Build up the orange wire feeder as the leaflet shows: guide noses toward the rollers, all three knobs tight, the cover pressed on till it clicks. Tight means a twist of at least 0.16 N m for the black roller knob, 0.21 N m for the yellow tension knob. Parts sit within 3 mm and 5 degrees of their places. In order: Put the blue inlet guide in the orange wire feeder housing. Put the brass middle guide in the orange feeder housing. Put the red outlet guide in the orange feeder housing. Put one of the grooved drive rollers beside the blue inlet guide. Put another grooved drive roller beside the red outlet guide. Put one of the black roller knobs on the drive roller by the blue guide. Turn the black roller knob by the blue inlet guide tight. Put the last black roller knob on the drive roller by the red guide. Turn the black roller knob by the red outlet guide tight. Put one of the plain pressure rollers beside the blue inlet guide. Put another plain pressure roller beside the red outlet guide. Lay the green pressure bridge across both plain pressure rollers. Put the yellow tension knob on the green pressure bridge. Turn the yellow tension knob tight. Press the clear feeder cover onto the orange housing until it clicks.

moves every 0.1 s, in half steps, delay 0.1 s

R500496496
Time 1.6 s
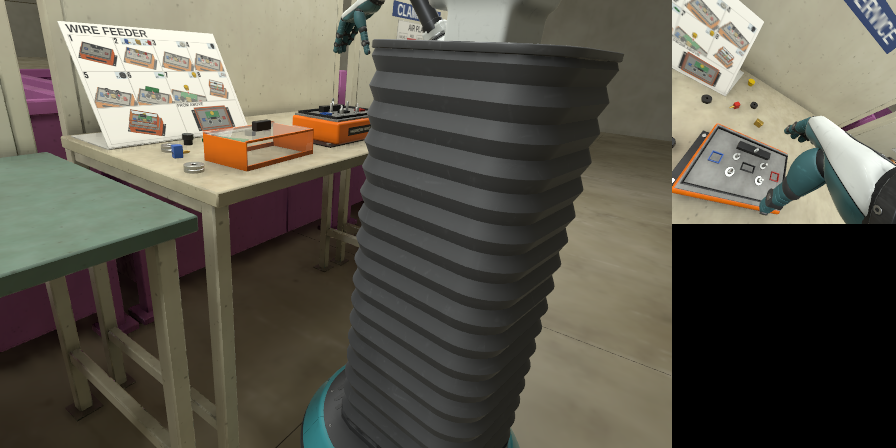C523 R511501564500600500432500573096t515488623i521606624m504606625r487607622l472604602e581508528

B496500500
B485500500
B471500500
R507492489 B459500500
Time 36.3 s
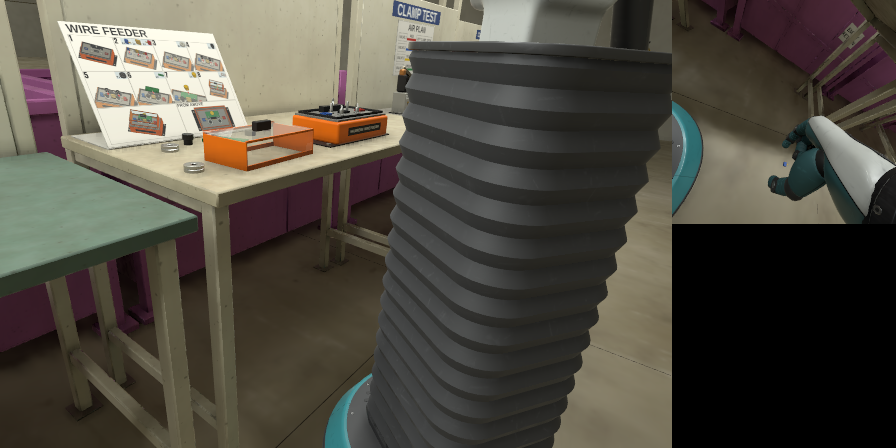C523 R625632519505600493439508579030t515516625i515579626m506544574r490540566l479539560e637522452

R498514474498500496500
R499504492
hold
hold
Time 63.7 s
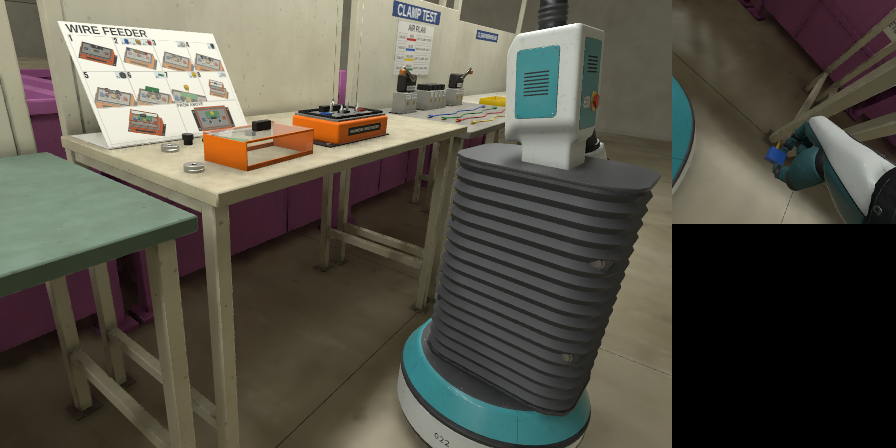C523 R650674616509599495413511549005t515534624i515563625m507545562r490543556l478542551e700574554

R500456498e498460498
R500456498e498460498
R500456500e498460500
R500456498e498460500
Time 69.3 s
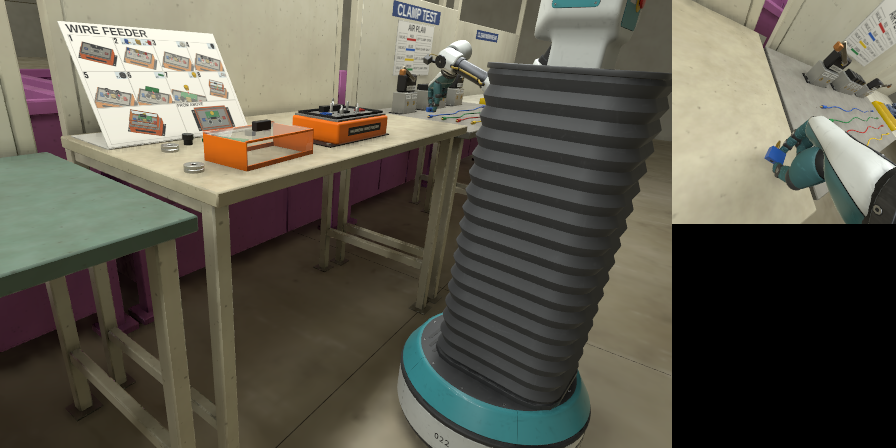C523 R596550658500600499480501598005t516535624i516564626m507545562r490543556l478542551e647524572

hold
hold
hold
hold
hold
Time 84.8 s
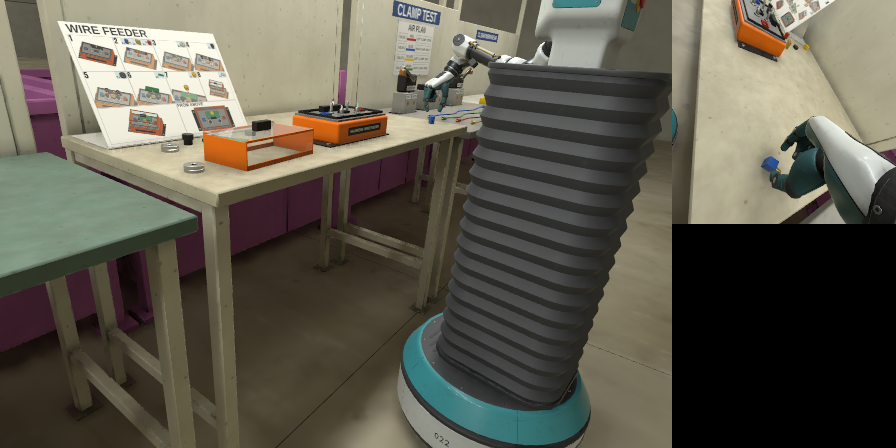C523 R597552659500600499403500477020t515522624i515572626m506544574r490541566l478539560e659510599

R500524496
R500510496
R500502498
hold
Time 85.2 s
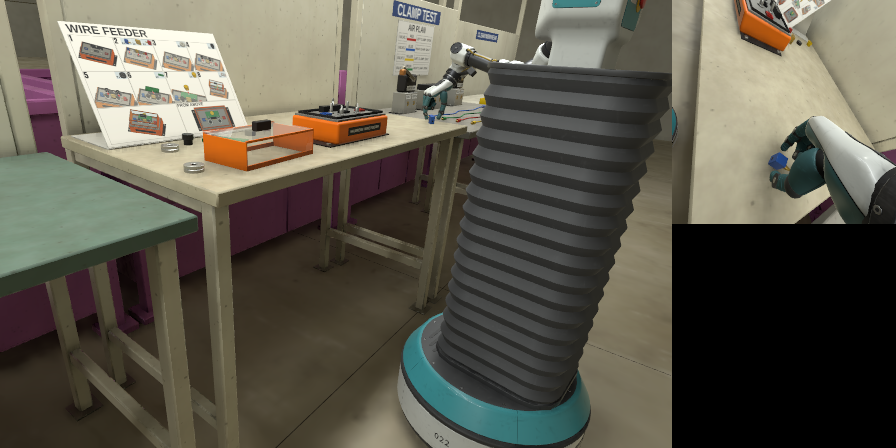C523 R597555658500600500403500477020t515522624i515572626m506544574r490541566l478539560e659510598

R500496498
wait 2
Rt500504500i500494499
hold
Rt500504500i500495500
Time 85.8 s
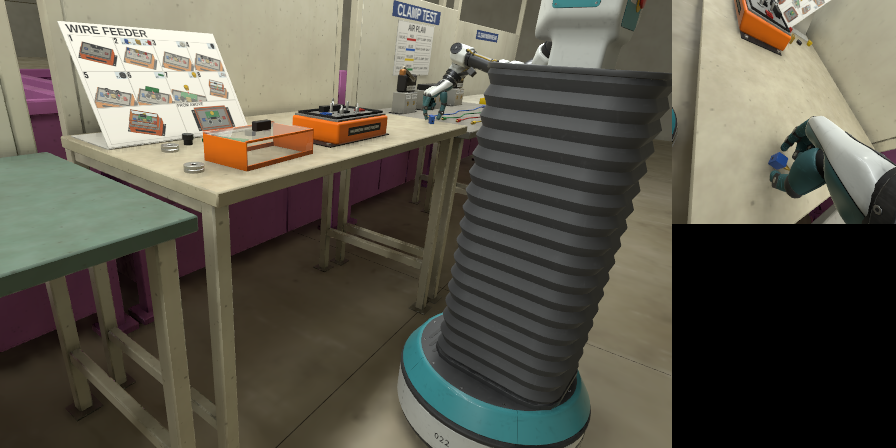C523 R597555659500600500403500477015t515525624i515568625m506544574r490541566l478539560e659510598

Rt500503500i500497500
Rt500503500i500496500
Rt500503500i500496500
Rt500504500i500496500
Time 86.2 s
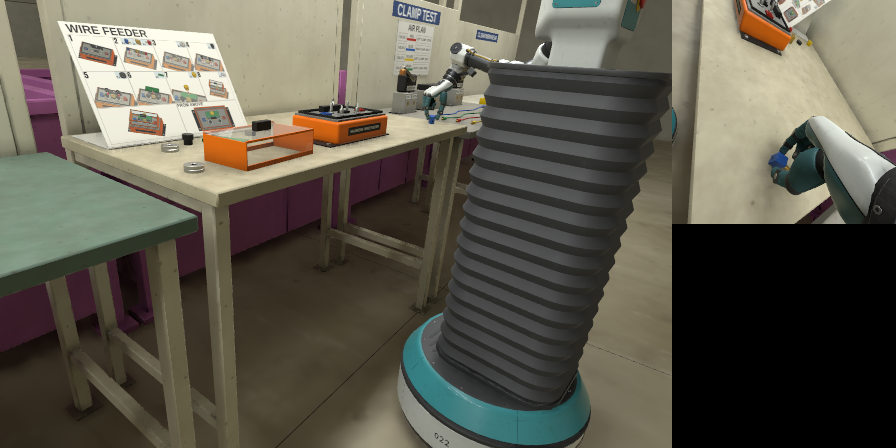C523 R597555659500600500403500477009t516529624i516563625m506544574r490541566l478539560e659510598

Ri500496500
Rt499504500i500495500
Rt499504500i500495500
Rt500502499i500498499
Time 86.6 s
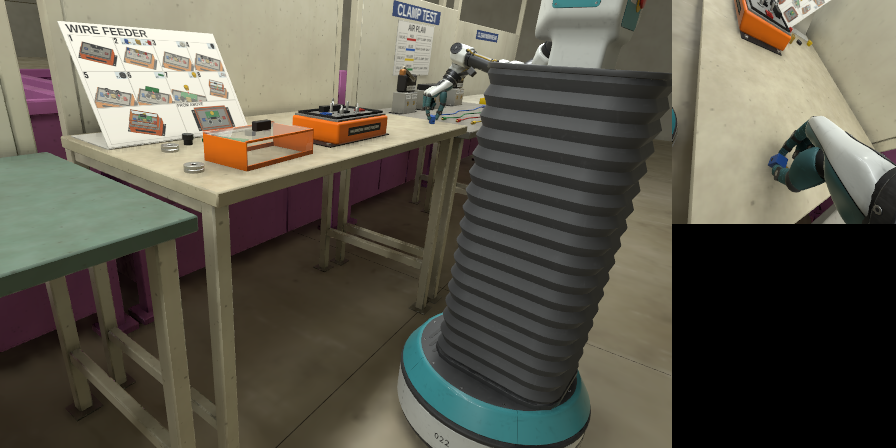C523 R597555659500600500403500477005t515532625i515560626m506544574r490541566l478539560e659510598

Rt501507498i501493497m500500498r500500498l500500498
Rt501512496i502488495m500500497r500500497
Rt501514496i502487496m500500497l501500497
Rt502514496m500500497r500500497
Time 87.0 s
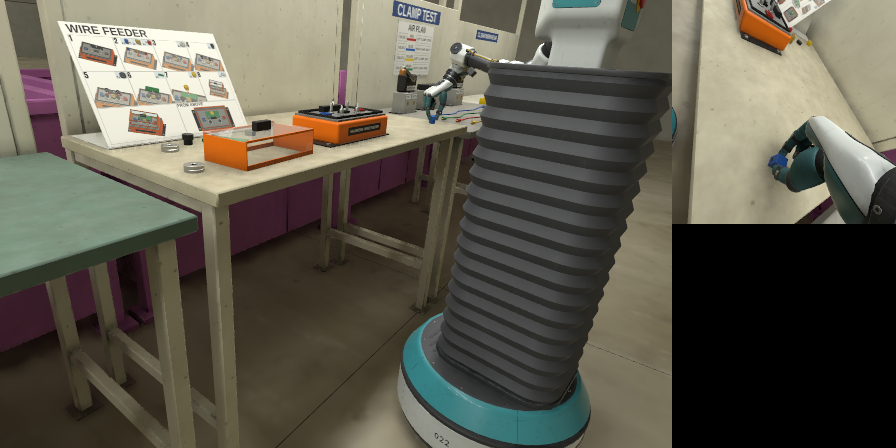C523 R597555659500600500403500477004t515533624i516559625m506544571r490541563l479539557e659510598

Rm500500497r500500497l501501498
R500492496i502487495m500500497l501500498
R500474496m500500497r500500497l500500498
R500452496500504500500
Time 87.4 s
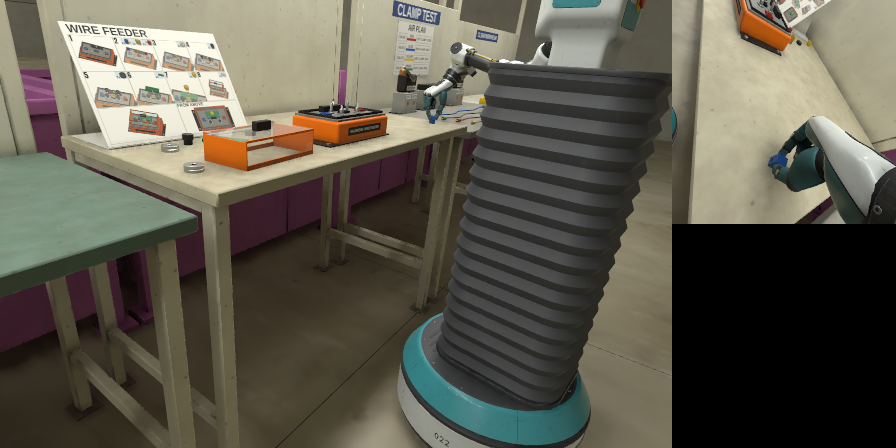C523 R597552658500600500403500478004t515533624i516558625m506544568r491541560l479540554e659510598

R499438490500514500500m500500497r499500497l500500498
R500436480500526500500
R500446476500534500500m500500497r500501498l500501498
R500456476500538500500
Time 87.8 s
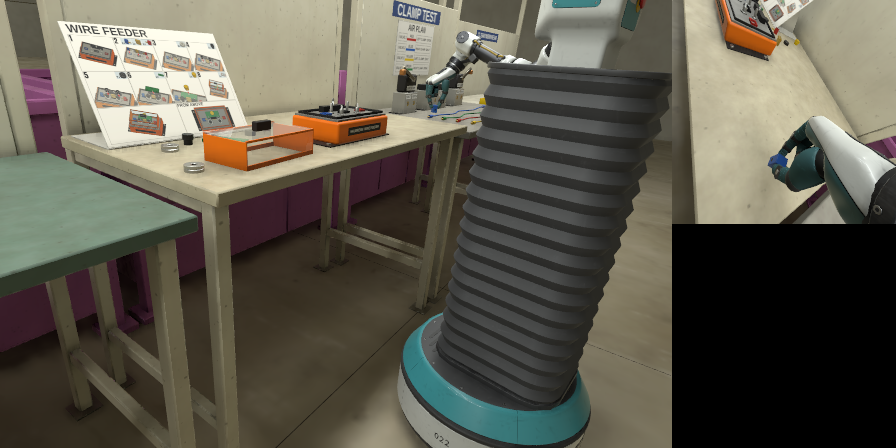C523 R597542656500600500400500494004t515533624i516558625m506544565r490541558l479540552e665512597

R500464476500538500500
R500468476500538500500i502488496m500501499r499501499l500501499
R498472476500538500500
R498472476500536500500
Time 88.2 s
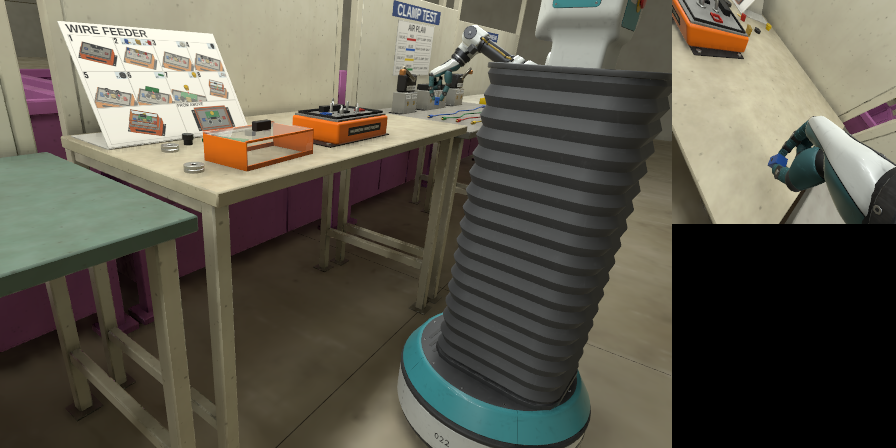C523 R597536651500600500402500521004t515533624i516559625m507545563r490542556l478542551e668516591

R500474476500536500500
R500474476500538500500
R500476476500538500500
R498476474500536500500
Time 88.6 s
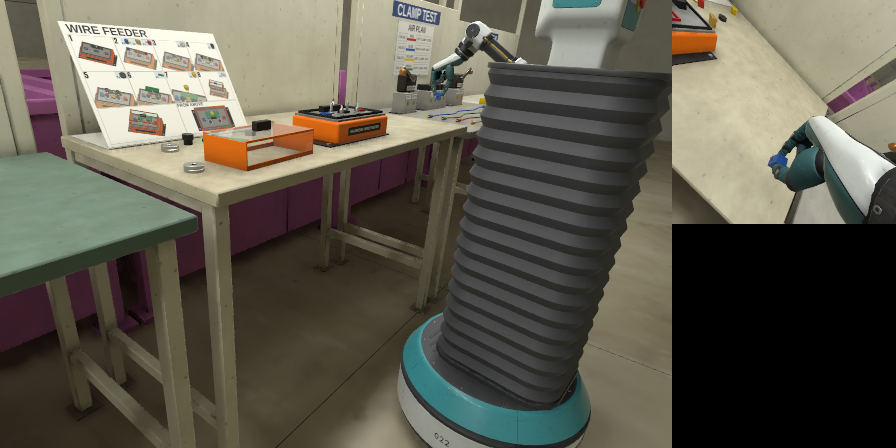C523 R597531647499600500412500547004t515533624i516559625m507545563r490542556l478542551e666520585

R498476476500536498500
R498474476500536498500
R498474476500536498500
R500476476500538498500
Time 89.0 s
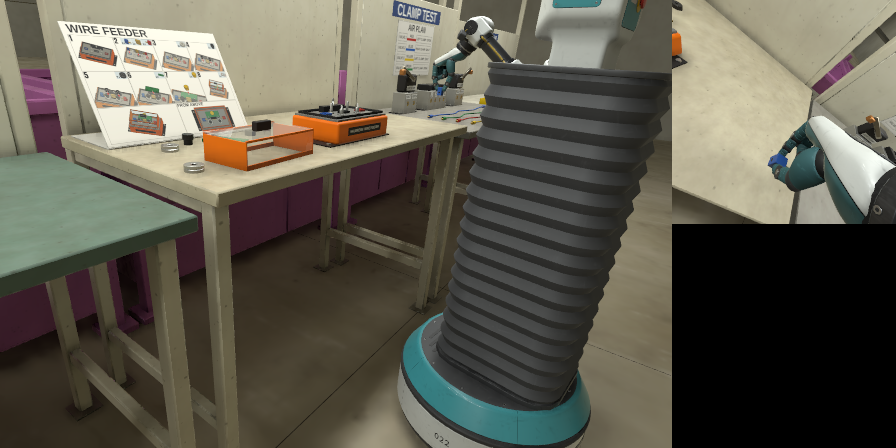C523 R597526641500600500429500571004t515533624i516559625m507545563r490542556l478542551e657524577

R500476478500536498500
R500478478500534498500
R498482482500526500500
R497486486500518500500
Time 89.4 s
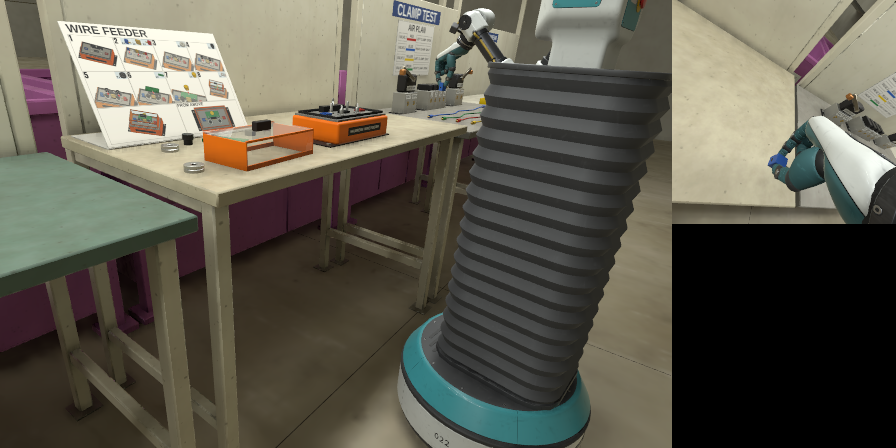C523 R597522638500600500445500584004t515533624i516559625m507545563r490542556l478542551e646524569

R501490492500510498500
R500494496500504498500
hold
hold
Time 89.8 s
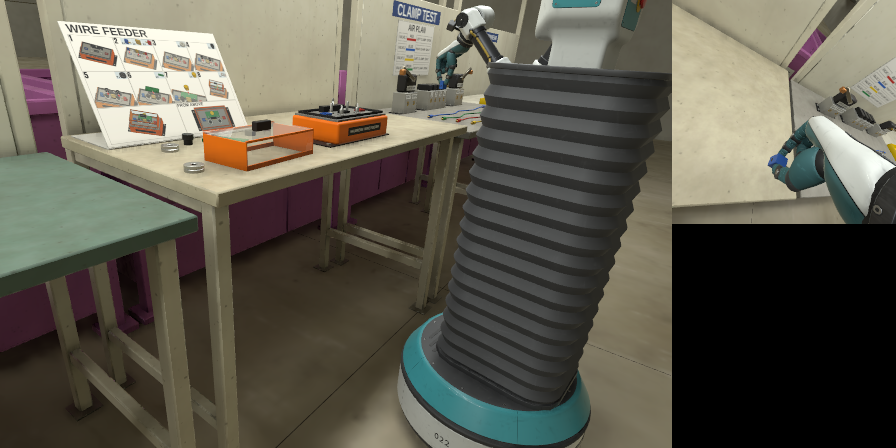C523 R597522637500600500449500586004t515533624i516559625m507545563r490542556l478542551e643524567

hold
hold
R498498498
R496498498
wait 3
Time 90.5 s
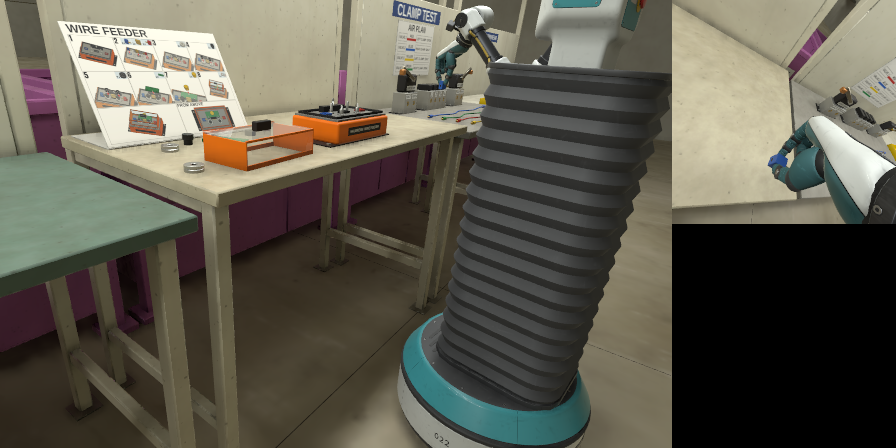C523 R597522637500600500449500586004t515533624i516559625m507545563r490542556l478542551e643524567

B500503502
B502510509
B504521518
B505533528
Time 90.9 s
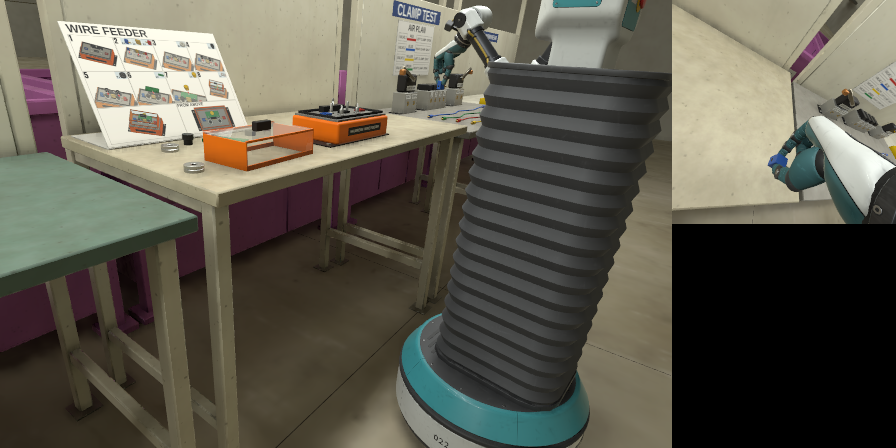C523 R588522633500600499446500584004t515533624i516559625m507545563r490542556l478542551e637524564

B506543537
B507551543
B508558549
B509563553
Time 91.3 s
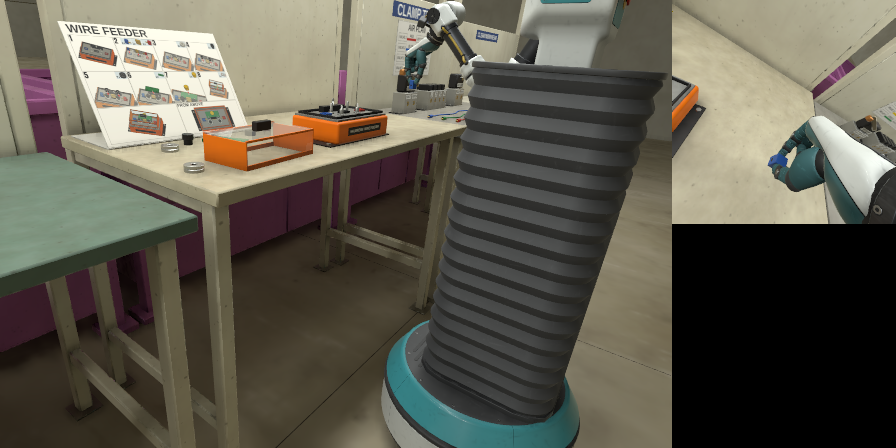C523 R558522613500600500436500577004t515533624i516559625m507545563r490542556l478542551e613524549

R504498498502500500500 B509565555
B508566556
B508564555
R502494496 B508560552
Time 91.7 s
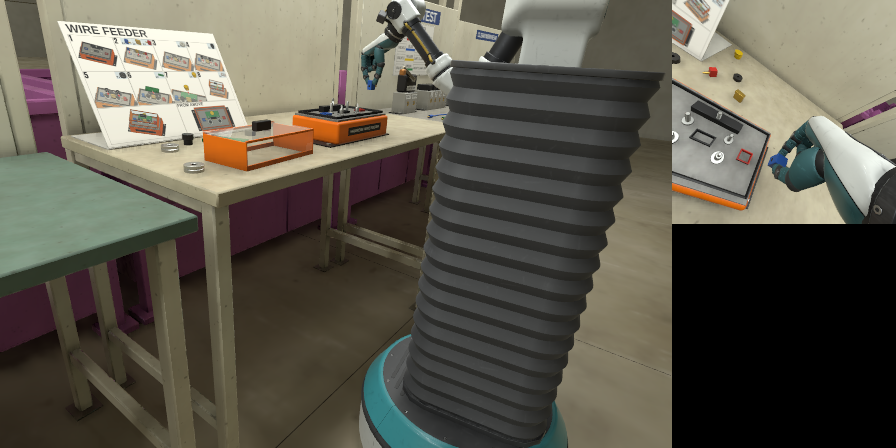C523 R520522580500600500425500566004t515533624i516559625m507545563r490542556l478542551e587524527

B507554546
B506548540
B505537532
B504526523
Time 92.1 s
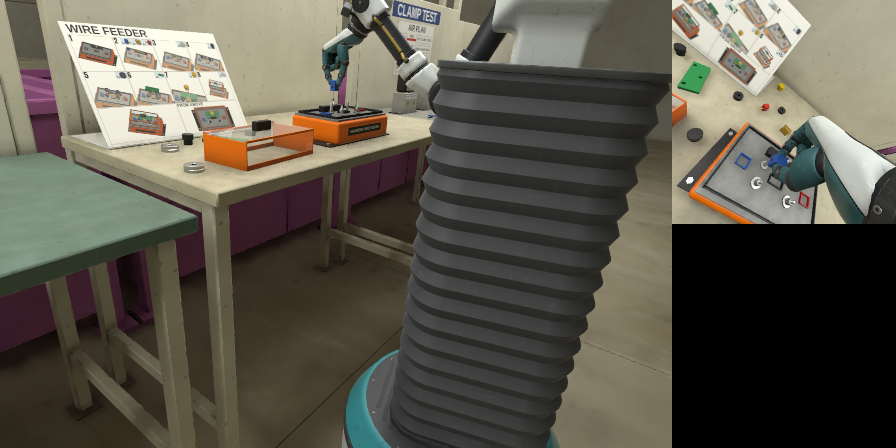C523 R497522551500600501417500556004t515533624i516559625m507545563r490542556l478542551e569524508

B503515513
hold
hold
hold
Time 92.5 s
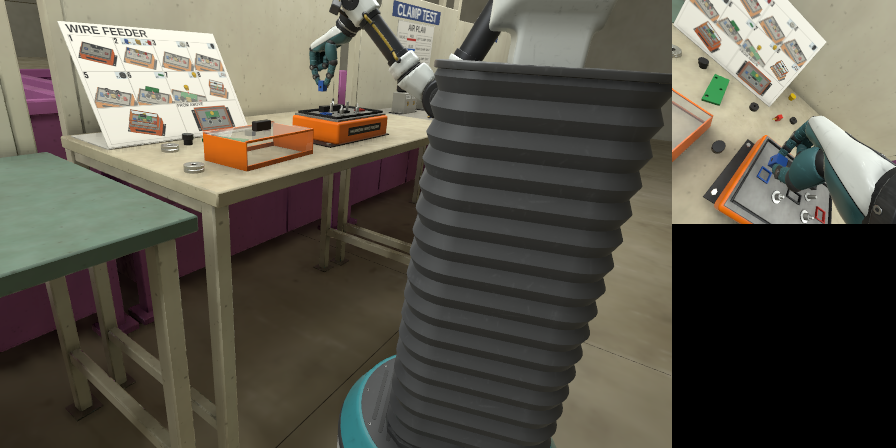C523 R493522547500600500416500554004t515533624i516559625m507545563r490542556l478542551e566524505

hold
R499496492500500500500
hold
hold
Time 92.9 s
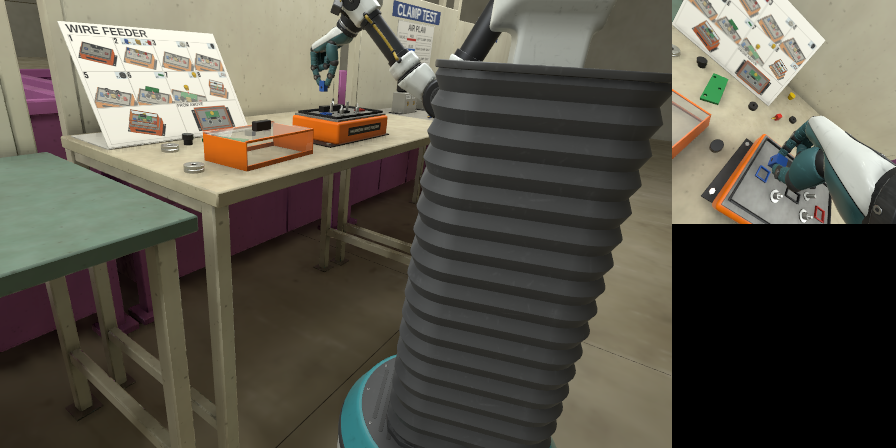C523 R493522546500600500416500554004t515533624i516559625m507545563r490542556l478542551e566524504

hold
hold
hold
R510516503500506500500
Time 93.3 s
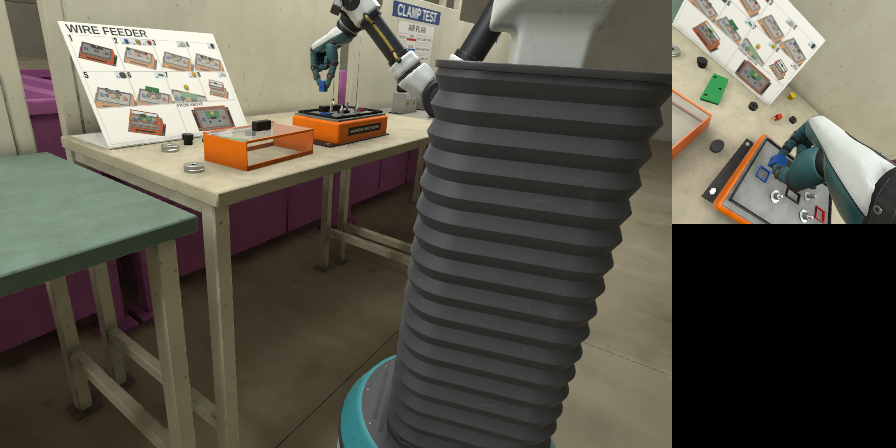C523 R493522547500600500416500554004t515533624i516559625m507545563r490542556l478542551e566524504

R515536509500510500500
R515550509500510500500
R510548505
R504540500
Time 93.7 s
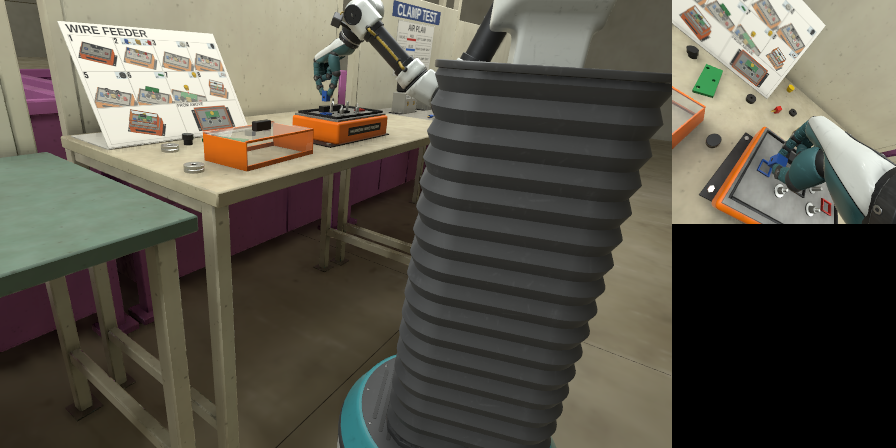C523 R496532549500600500419500559004t515533624i516559625m507545563r490542556l478542551e573527504

R502528498
R500514498
hold
hold
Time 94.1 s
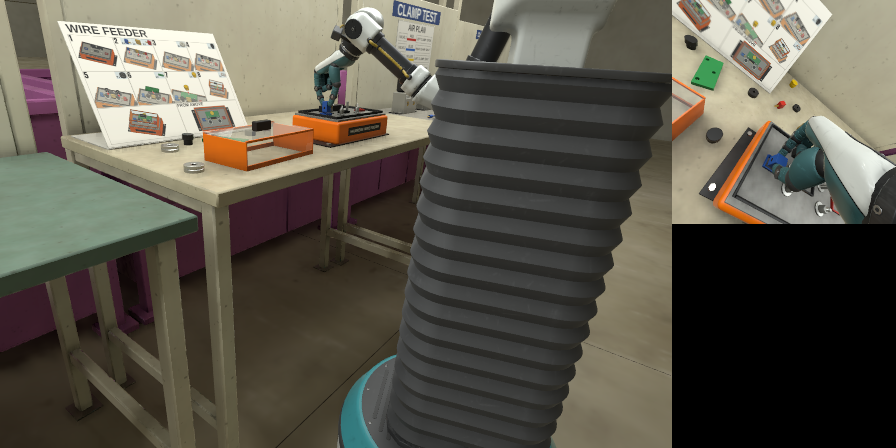C523 R496535549500600500419500559004t515533624i516559625m507545563r490542556l478542551e576528504

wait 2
R498498498502502500500
R498502498
R498504496
R500506496
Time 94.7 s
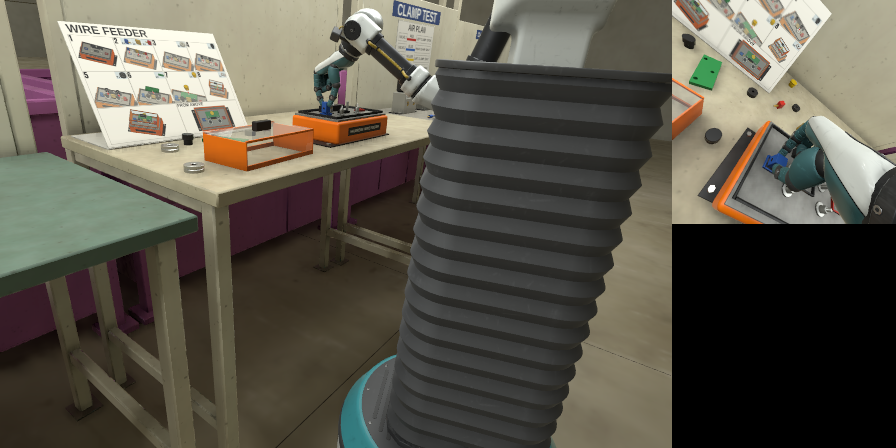C523 R495536549500600501420500560004t515533624i516559625m507545563r490542556l478542551e576528503

R500506498
R500506498t503514496r500501499
R500504498
R500502498
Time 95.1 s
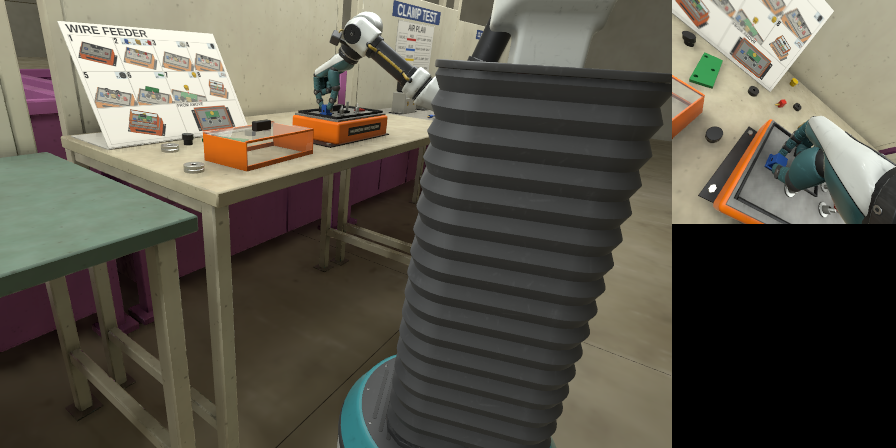C523 R495538549500600501420500560004t516533624i516559625m507545563r490543556l478542551e577528502

R500500498
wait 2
R500498498t501507498i501494498
R500496498t500499500i500499500
Rt500498500i500502500
R500492498t500496500i499504500
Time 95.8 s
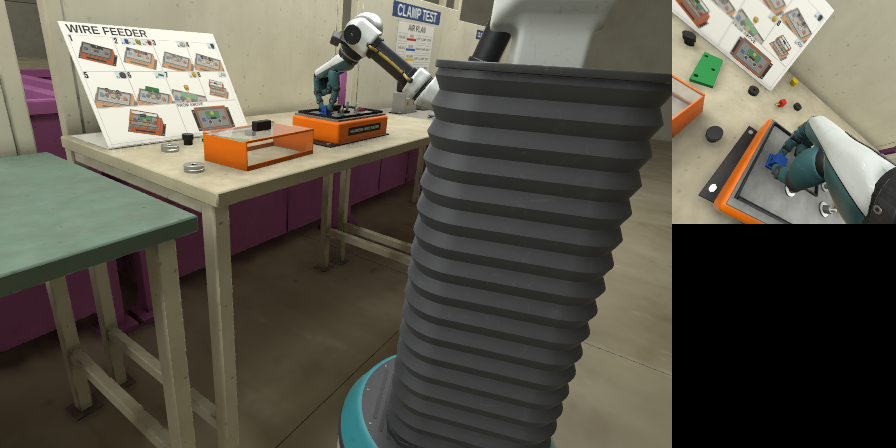C523 R496538549500600501420500560007t516531624i516560626m507545563r490543556l478542551e577528502

R500474498t500492500i500510500m500500502r500499502l500499501
R498456502t499493500m500498506r500498506l501497503
R482444521500502500500m500499504r500499504l501498505
R464446541500506500500m500499507r500500503
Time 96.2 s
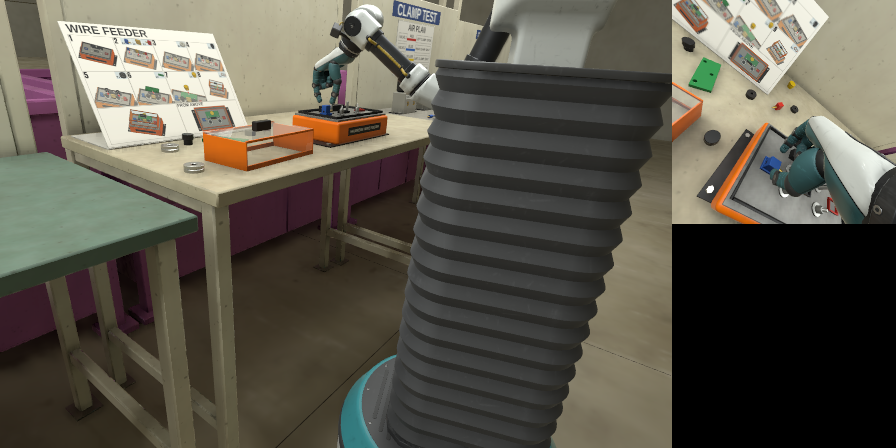C523 R493529552500600501420500560018t515524624i516570626m507544568r490541560l479539555e573526506

R448466562500508498500i499500500m500500506r500499505l500500502
R442496571500508498500r500499505l500500502
R439512577500508500500r500499503
R439516577500510502500r500500502l501500502
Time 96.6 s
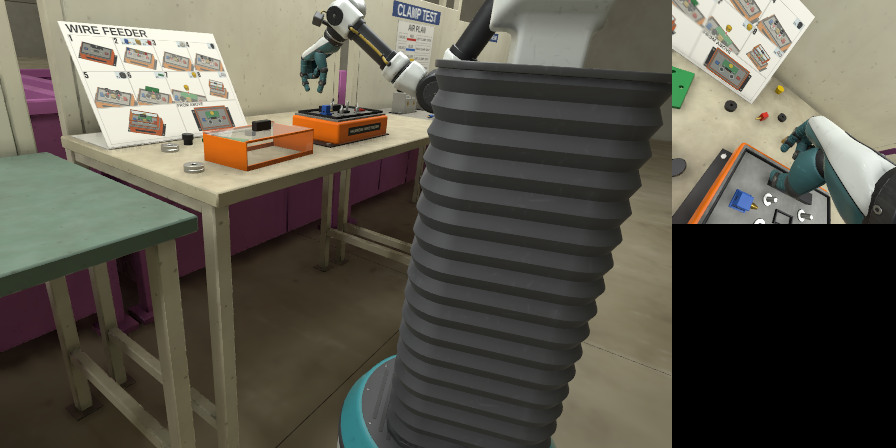C523 R483529565501600500423501564019t515523624i515570626m507544573r490540565l478539557e562520518

R443520577502510502500
R451526580502512502500l500500502
R469534578502516502500
R486540573502520502500l500500501
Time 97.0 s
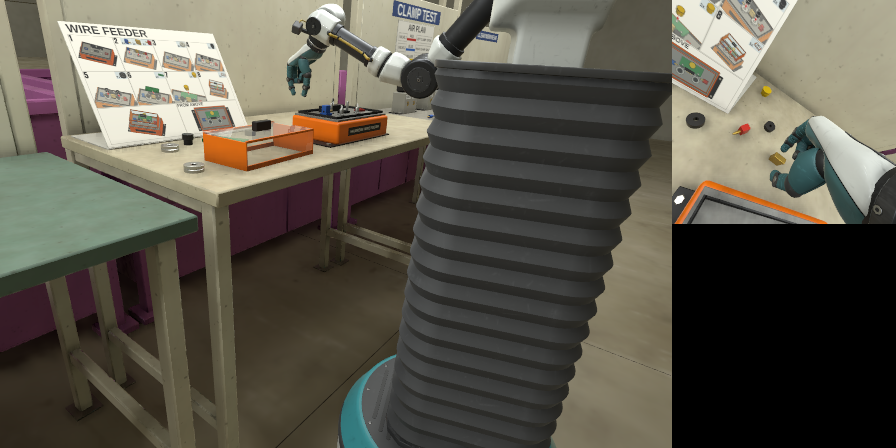C523 R473535582501600500430501571019t515523624i515570626m507544573r490540566l478539559e555512527

R499538556502516502500
R507528539502512502500
R506514519502508502500
R504504504
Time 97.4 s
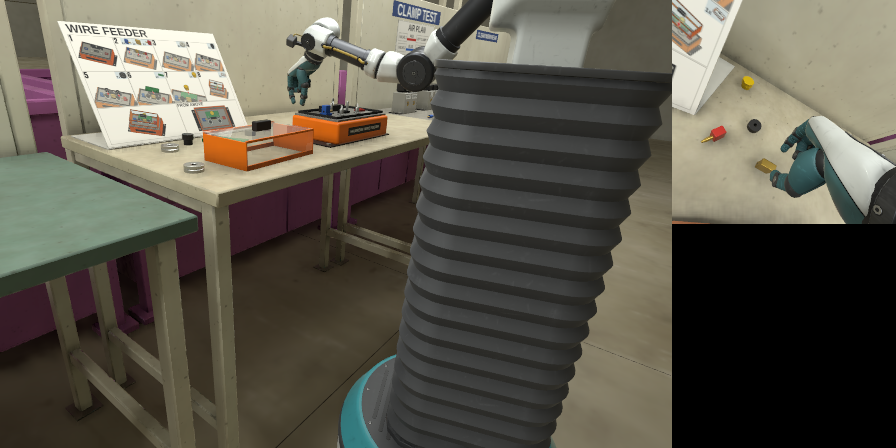C523 R473541592500600500437500578019t515523624i515570626m507544573r490540566l478539560e554510530

hold
hold
hold
R502514498500494500500
